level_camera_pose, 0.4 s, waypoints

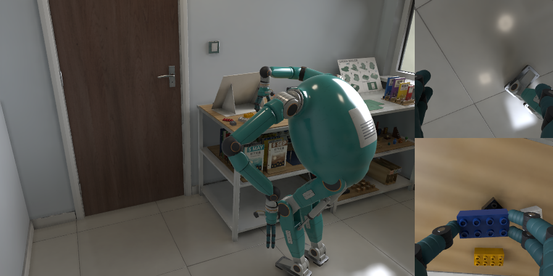R 349 614 1987, -1 100 0, -78 0 -63, 57, tips 0 -38 145, 12 37 146, -12 37 146. L 302 1045 1307, 0 100 1, 11 -1 99, 126, tips 0 75 145, 12 -74 147, -12 -74 147. Base. Camera 1480, 0 38 93, 100 0 0
R587654747499600500422500437057t500500500i500500500m500500500 L576761577500600501511499599126t500500500i500500500m500500500 B500500500

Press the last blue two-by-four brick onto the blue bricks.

R616651777499600501424500435043t500532491i500474494m500474494
